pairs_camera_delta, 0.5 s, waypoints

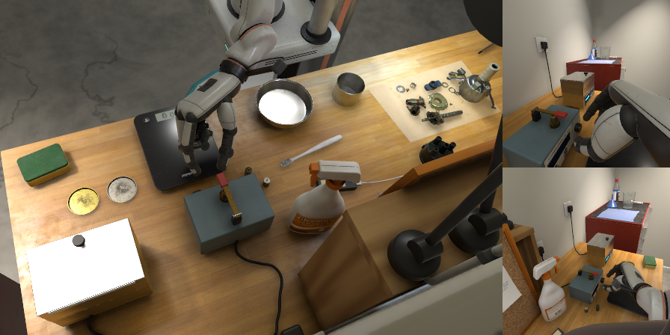R -91 -7 864, 1 95 32, -84 19 -51, 22, tips 21 36 177, 22 97 178, 9 61 105, -14 57 93, -31 55 85. Camera 854, 10 -48 -87

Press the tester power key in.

position x=+17 y=+2 z=+46 rotation rx=+3.6 ry=+16.9 rz=+7.9 grip=+1 thumb thumb_x=+1 thumb_y=+0 thumb_z=+0 index index_x=+0 index_y=+0 index_z=+0 middle middle_x=+0 middle_y=+0 middle_z=+0 ring ring_x=+0 ring_y=+0 ring_z=-1 little little_x=+0 little_y=+0 little_z=+0
